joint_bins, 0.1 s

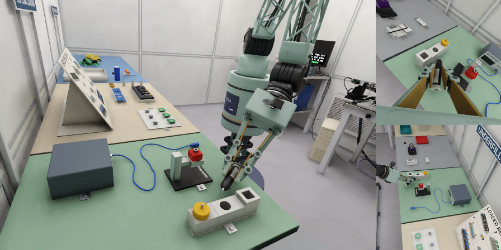R joints -57 49 129 -145 44 -18, 564 578 60, 66 28 -70, 56 -80 21, 23. Torso joints 149. Camera 897 906 394, -43 -80 -42, -90 43 10

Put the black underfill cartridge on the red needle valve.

122 129 123 155 135 107 27 128
